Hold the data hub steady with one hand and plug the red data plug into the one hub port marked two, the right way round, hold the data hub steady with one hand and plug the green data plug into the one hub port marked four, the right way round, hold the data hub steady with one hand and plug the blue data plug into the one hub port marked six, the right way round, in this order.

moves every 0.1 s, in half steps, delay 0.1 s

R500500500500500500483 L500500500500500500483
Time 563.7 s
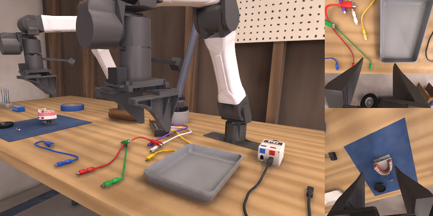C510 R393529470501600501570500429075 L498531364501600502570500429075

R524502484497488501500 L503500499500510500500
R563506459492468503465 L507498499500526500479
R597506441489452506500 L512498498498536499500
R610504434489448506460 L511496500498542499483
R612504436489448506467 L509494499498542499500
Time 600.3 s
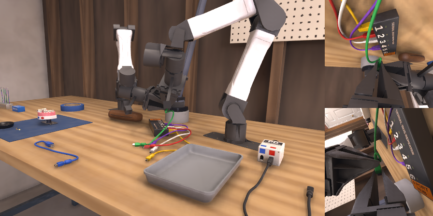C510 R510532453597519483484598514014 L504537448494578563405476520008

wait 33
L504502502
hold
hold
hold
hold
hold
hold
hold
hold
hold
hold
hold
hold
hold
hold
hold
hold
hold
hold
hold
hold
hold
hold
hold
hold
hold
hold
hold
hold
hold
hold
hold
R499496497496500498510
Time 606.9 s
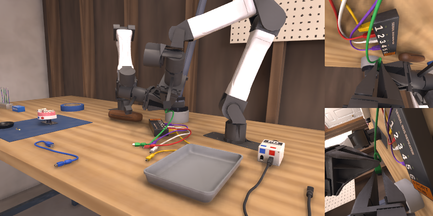C510 R510532453597519483484598514014 L504537448494578563405476520008

R499496497496500498509
R500498500
hold
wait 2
R489500515504500502503
R478498526508502501504 L504502502501496498500
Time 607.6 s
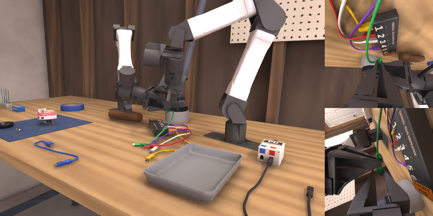C510 R510532453597518483484598512023 L504537448494578563405476520008

R466500514528510501500 L500504500502476494500
R458502491550518499500 L494506498504454491500
R455506472564524499500 L491506496504442491500
R456506464566528498500 L489506495504438491500
R455506463568530498500 L490506493504436491500
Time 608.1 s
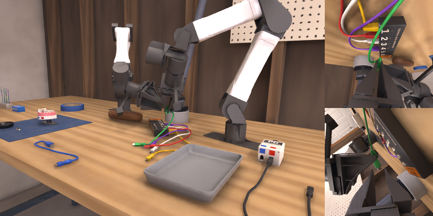C510 R501532452594525478488587547027 L503538447479577560402482490008

R456504466567532496500 L490506493505436489500
R459504469565532495500 L492506494505438489500
R463508476567534496500 L492506494504438491500
R467508480565534495500 L493506495504438491500
R469506485566536493500 L495506496504436491500
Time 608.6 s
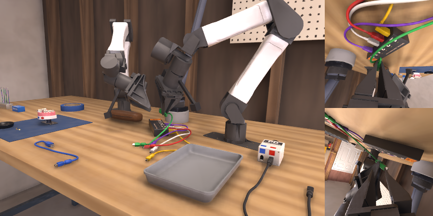C510 R491534445589537471509547588027 L501539446457579545421491440008

R473506486564538492500 L504508502504436491500
R479506489564540492500 L515508511505436489500
R489508491561540493500 L527508518505438489500
R494508493561540493500 L537508520505438489500
R497510497562542492500 L545510521505438489500
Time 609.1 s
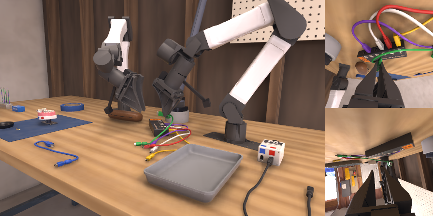C510 R487535443582547467537500593027 L503541447447582523458499409008

R504510500560544491500 L548512520505436489500
R512510503560544493500 L549510523503438488500
R516510503560544493500 L546508526503442488500
R520510500558546492500 L526502520502462494500
R524510499556548491500
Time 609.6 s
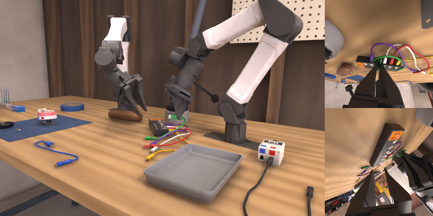C510 R489538444572560466567451556027 L516544453452588496514503401008

R529512499555548493500 L501498503502496501500
R529512499551544493500 L499498502
R519508497535530495500
hold
hold
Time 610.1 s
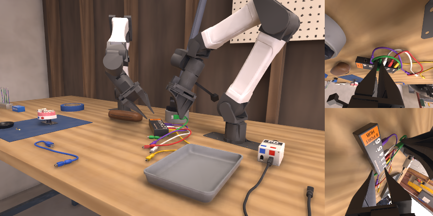C510 R494540444565569468574434509027 L516544453452588495518504402008

hold
R502518501501500498500
R503532503502498494500
R507538505
R507532503
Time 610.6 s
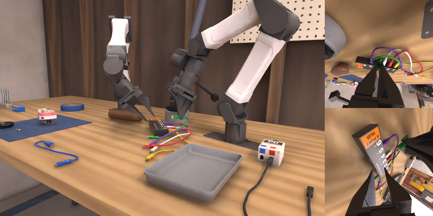C510 R495545444567568469573432509027 L516544453452588495518504402008

R506524500
R506518500
R506516502
R504516502 L497500501500500500500
R501514503502502501500 L490512498499498497500
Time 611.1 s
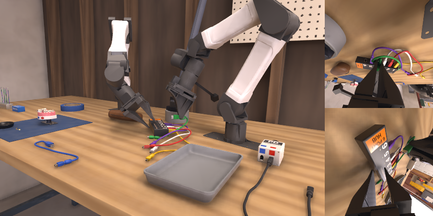C510 R496548444567567469573432510027 L516544453452588495518504402008

R498516506505502504500 L484524496498498495500
R489532517511502511500 L483532495498498499500
R479552528516504518500 L488532497498498504500
R467574542523506527500 L492530499498498510500
R457592556529506534500 L491526496497498512500
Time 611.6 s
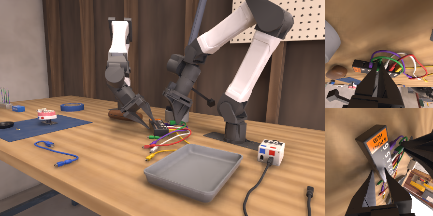C510 R496550444566568469573432509028 L513550453451587493519503402008

R454596559531506535500 L495518496
hold
hold
hold
hold
hold
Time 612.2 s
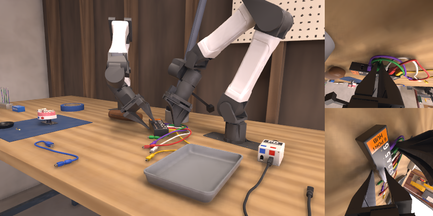C510 R496550444566568469573433508028 L512552452448585492519503402008

hold
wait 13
L495500502499500508500
R454594559530506532500 L490500502497500512500
L486500503498500510500
L482498501
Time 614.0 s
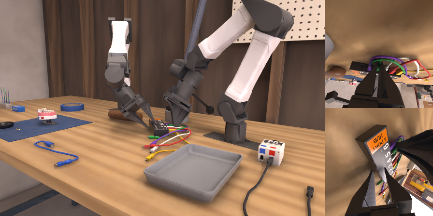C510 R496550444567568469573432509028 L512553452445583491519502402008

R459594561532504533500 L481494503502498505500
R461592562532504531500 L478490506503498508500
R461592562 L474488515506498511500
R461592562 L474486521
L479490509504496510500
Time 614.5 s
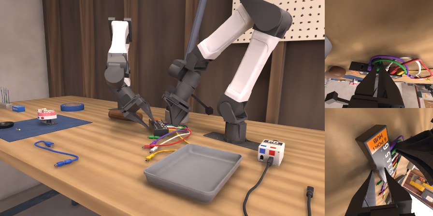C510 R496550444567568469573432509028 L510553452444582490519501402008

L483494493501494509500
R463592562533504529500 L486498498503496508500
L484502506504498506500
R466590564 L484500506503498503500
R468590565531502528500 L479496504504496502500
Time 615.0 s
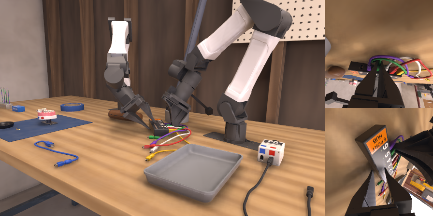C510 R496550444567567470572431508028 L510553452444582490519501402008

R472588566531500528500 L469486506506494502500
R473586569532498527500 L457478510508494508500
R472586566 L456476512
R471586564 L456478512506494518500
hold
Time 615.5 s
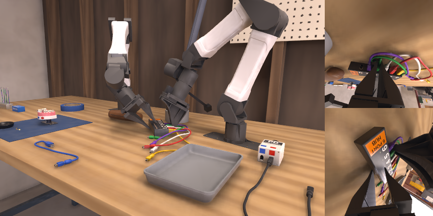C510 R497550445568567471571431508028 L510553452450586490520501402008

hold
R483580571534498523497 L432462512508484532500
R497576579537494516500 L406448512510476543500
R507570586538490512500 L384434512509480551500
R516566591540488508500 L369422512506486557500
R520564595541486506497 L359416514510482565500
